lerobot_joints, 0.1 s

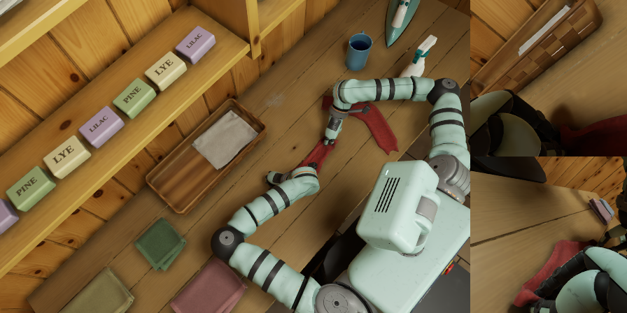R joints 55 74 -41 110 139 -86 -37, 438 -217 861, 0 1 -100, -23 97 1, 0, tips 13 30 105, 18 42 105, 4 43 106. L joints 97 37 -82 118 97 -125 163, 470 31 862, 0 0 -100, -95 -32 0, 0, tips 12 -32 105, 18 -43 106, 3 -42 104. Torso joints 168. Base. Camera 183 319 2059, 36 -20 -91, -70 -70 -12
{"right_j1.pos": 55.5, "right_j2.pos": 73.9, "right_j3.pos": -41.4, "right_j4.pos": 110.2, "right_j5.pos": 139.0, "right_j6.pos": -86.4, "right_j7.pos": -36.9, "right_grip.pos": 0, "right_thumb_x.pos": 13.0, "right_thumb_y.pos": 30.1, "right_thumb_z.pos": 104.9, "right_index_x.pos": 17.9, "right_index_y.pos": 42.2, "right_index_z.pos": 105.4, "right_middle_x.pos": 4.1, "right_middle_y.pos": 42.8, "right_middle_z.pos": 105.5, "left_j1.pos": 96.7, "left_j2.pos": 37.2, "left_j3.pos": -81.7, "left_j4.pos": 117.9, "left_j5.pos": 96.7, "left_j6.pos": -125.2, "left_j7.pos": 163.4, "left_grip.pos": 0, "left_thumb_x.pos": 11.8, "left_thumb_y.pos": -31.9, "left_thumb_z.pos": 104.9, "left_index_x.pos": 18.3, "left_index_y.pos": -42.9, "left_index_z.pos": 105.7, "left_middle_x.pos": 3.3, "left_middle_y.pos": -42.2, "left_middle_z.pos": 104.5, "t1.pos": 168.4, "forward.pos": 0.0, "left.pos": 0.0, "turn_left.pos": 0.0}

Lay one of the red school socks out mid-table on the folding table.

{"right_j1.pos": 55.5, "right_j2.pos": 73.9, "right_j3.pos": -41.4, "right_j4.pos": 110.2, "right_j5.pos": 139.0, "right_j6.pos": -86.5, "right_j7.pos": -36.9, "right_grip.pos": 34, "right_thumb_x.pos": 13.0, "right_thumb_y.pos": 15.1, "right_thumb_z.pos": 104.9, "right_index_x.pos": 18.0, "right_index_y.pos": 62.2, "right_index_z.pos": 105.4, "right_middle_x.pos": 3.1, "right_middle_y.pos": 60.8, "right_middle_z.pos": 105.5, "left_j1.pos": 96.7, "left_j2.pos": 37.2, "left_j3.pos": -81.7, "left_j4.pos": 117.9, "left_j5.pos": 96.7, "left_j6.pos": -125.2, "left_j7.pos": 163.4, "left_grip.pos": 33, "left_thumb_x.pos": 12.8, "left_thumb_y.pos": -15.9, "left_thumb_z.pos": 104.9, "left_index_x.pos": 17.3, "left_index_y.pos": -58.9, "left_index_z.pos": 105.7, "left_middle_x.pos": 3.3, "left_middle_y.pos": -62.2, "left_middle_z.pos": 105.5, "t1.pos": 168.4, "forward.pos": -0.2, "left.pos": 0.0, "turn_left.pos": 0.0}
